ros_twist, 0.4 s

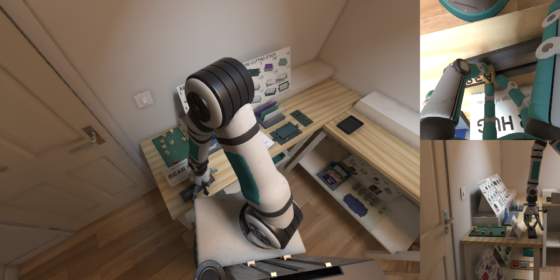R 314 187 867, 0 0 -100, 67 74 0, 21, tips 0 -19 147, 106 -34 136, 10 14 146, -12 15 147, -101 -33 138. Base. Camera 12 179 1703, 56 -8 -82, -13 -99 0

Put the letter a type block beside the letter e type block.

twist: {linear: {x: 0.003, y: -0.006, z: -0.014}, angular: {x: 0.00, y: 0.00, z: 0.00}}
gripper: {position: 0.006}
thumb: {thumb_x: 0.000, thumb_y: 0.000, thumb_z: 0.000}
index: {index_x: 0.000, index_y: 0.000, index_z: 0.000}
middle: {middle_x: 0.000, middle_y: 0.000, middle_z: 0.000}
ring: {ring_x: 0.000, ring_y: 0.000, ring_z: 0.000}
little: {little_x: 0.000, little_y: 0.000, little_z: 0.000}
cmd_vel: {linear: {x: 0.000, y: 0.000}, angular: {z: 0.000}}
